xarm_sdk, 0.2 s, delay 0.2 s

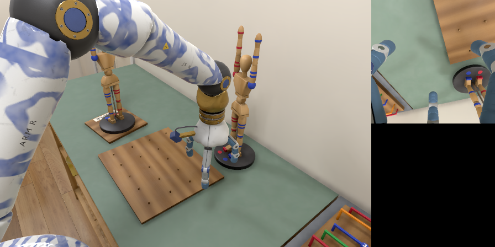R 560 104 137, 2 1 -100, 76 65 2, 124, tips 0 -70 147, 60 35 147, -61 35 147. Base. Camera 204 -283 624, 48 67 -56, 81 -59 -1
arm.set_servo_cartesian([559.6, 104.0, 136.7, 178.9, 0.4, 130.7])
arm.set_gripper_position(740)
arm.move_thumb(0.0, -70.0, 146.7)
arm.move_index(60.3, 34.8, 146.6)
arm.move_middle(-60.6, 35.0, 146.6)
base.move(0.0, 0.0, 0.0)

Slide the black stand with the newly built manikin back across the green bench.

arm.set_servo_cartesian([555.4, 102.5, 139.9, 179.4, 0.2, 130.7])
arm.set_gripper_position(742)
arm.move_thumb(0.0, -69.6, 146.7)
arm.move_index(60.1, 35.0, 146.4)
arm.move_middle(-60.6, 35.3, 146.5)
base.move(0.0, 0.1, 0.0)
